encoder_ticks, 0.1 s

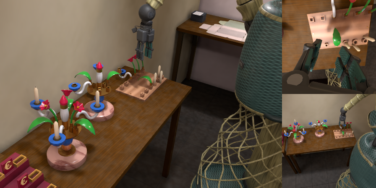R joints 146 15 11 117 -30 -36 78, 653 -217 214, -2 3 -100, -78 -62 0, 46. Torso joints 664. Base. Camera 726 1263 885, -4 -85 -53, -100 0 8
3708,2224,2172,3375,1708,1639,2931,46,664,0,0,2048

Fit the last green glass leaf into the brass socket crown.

3685,2246,2167,3391,1650,1662,2858,46,663,0,0,2048
